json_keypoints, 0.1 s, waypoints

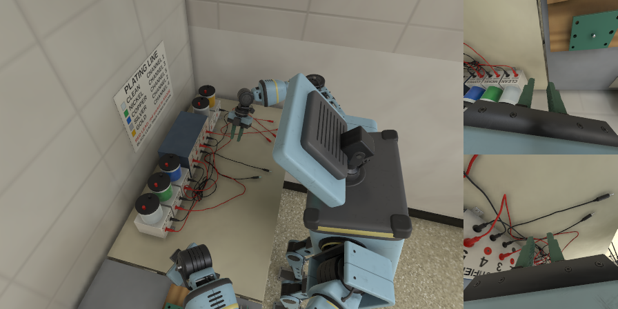R 489 -368 127, 9 42 -90, -98 22 0, 26. L 496 302 221, 40 -14 -90, 34 94 0, 26. Base. Camera 265 535 1109, 17 -62 -77, -96 -27 1
{"right": {"points": [477.7, -418.8, 235.0, 511.1, -373.3, 126.7, 466.5, -363.3, 126.8]}, "left": {"points": [447.5, 318.9, 329.9, 503.3, 323.2, 221.4, 487.9, 280.1, 221.4]}, "base": [0.0, 0.0, 0.000]}

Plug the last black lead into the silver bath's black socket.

{"right": {"points": [467.9, -409.0, 228.1, 482.4, -354.5, 119.7, 437.2, -361.4, 119.8]}, "left": {"points": [447.6, 318.4, 329.7, 503.5, 323.0, 221.2, 488.3, 279.9, 221.1]}, "base": [0.0, -0.1, 0.000]}
